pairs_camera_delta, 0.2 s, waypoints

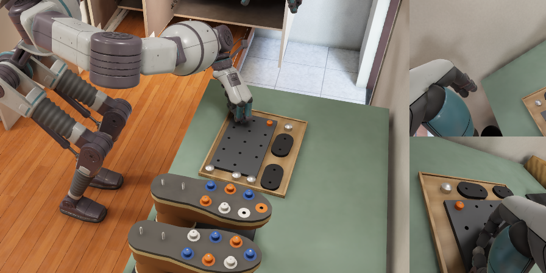R 104 -59 1565, 1 73 69, 43 62 -66, 3, tips 24 41 132, 27 73 135, 9 55 83. L 187 -384 1432, 0 73 69, -97 -18 19, 119, tips 22 14 152, 30 -130 154, 6 -130 154. Base. Camera 1052, 0 -73 -69

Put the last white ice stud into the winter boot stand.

R: position x=+0 y=+0 z=+0 grip=-3 thumb thumb_x=+1 thumb_y=+7 thumb_z=-3 index index_x=+1 index_y=-7 index_z=-3 middle middle_x=+0 middle_y=+0 middle_z=-3 | L: position x=+0 y=+0 z=+0 | base forward=+0 left=+0 turn_left=+0.0
